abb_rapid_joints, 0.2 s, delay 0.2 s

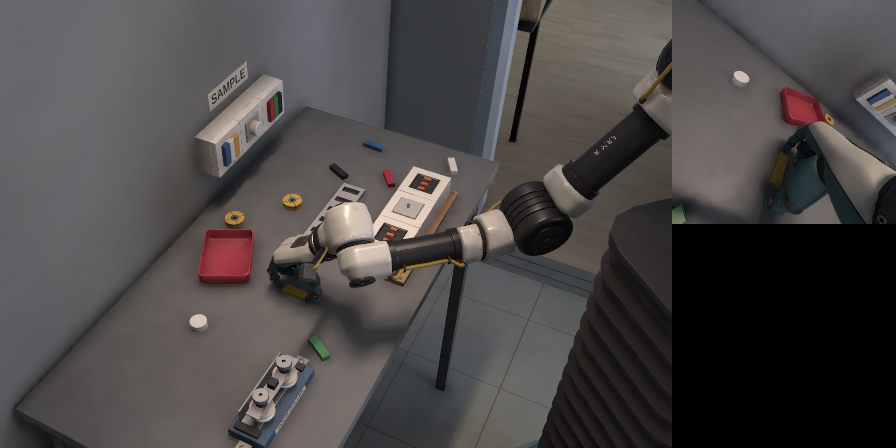R joints 30 7 60 -21 -64 50, 582 -369 14, 0 0 -100, 68 -74 0, 46, tips 15 4 124, 15 85 125, 6 43 74, -10 40 66, -22 39 59. Torso joints 440. Base. Camera 790 535 1042, -22 -70 -68, -95 30 0
MoveAbsJ [30.1,7.3,59.6,-21.2,-64.1,50.1], vmax, fine, tool0;
g_MoveTo 45.7;
Set_thumb [15.2,3.6,124.3];
Set_index [14.7,85.4,125.3];
Set_middle [6.4,43.2,74.0];
Set_ring [-9.6,40.3,65.7];
Set_little [-21.6,38.8,59.5];
Set_torso [440.4];
Set_base [0.0,0.0,0.0];

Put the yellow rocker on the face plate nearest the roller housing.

MoveAbsJ [30.1,7.3,59.4,-21.2,-63.9,50.2], vmax, fine, tool0;
g_MoveTo 14.3;
Set_thumb [15.2,19.6,124.3];
Set_index [14.8,73.1,125.3];
Set_middle [6.5,43.2,73.9];
Set_little [-21.4,38.8,59.6];
